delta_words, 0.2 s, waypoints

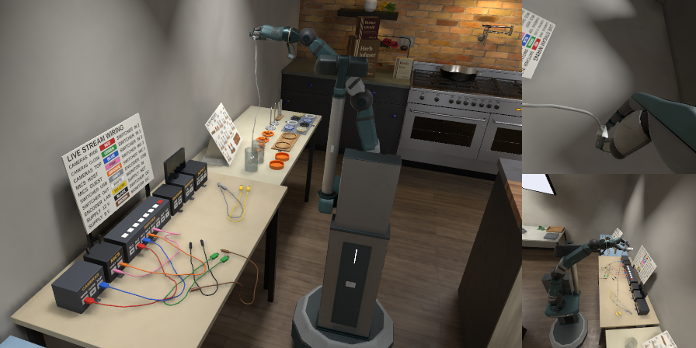R -19 353 1912, -69 27 67, -70 -48 -53, 7, tips 15 31 124, 16 60 125, 7 45 62. Base. Camera 2043, 2 48 88, 100 -3 0

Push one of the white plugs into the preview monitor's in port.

R right 0 tipaway 0 close 7t504526490i505474489m500500500 B530502569
